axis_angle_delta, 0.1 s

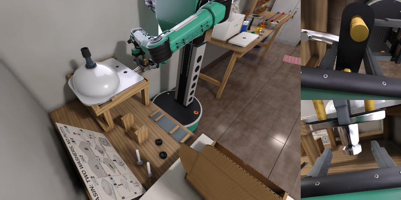R 278 -134 149, 99 9 12, 9 -100 -1, 76. L 331 -129 207, -1 1 -100, -100 -2 1, 48. Base. Camera 879 667 751, -43 -56 -70, -76 65 -5

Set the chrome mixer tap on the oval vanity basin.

right position: 0.0 0.0 0.0; rotation: -0.37 -0.84 0.40 0.1
left position: 0.1 -0.3 -2.5; rotation: -0.54 -0.63 0.56 0.7; gripper: 3.0
base: 0.0 0.0 0.0
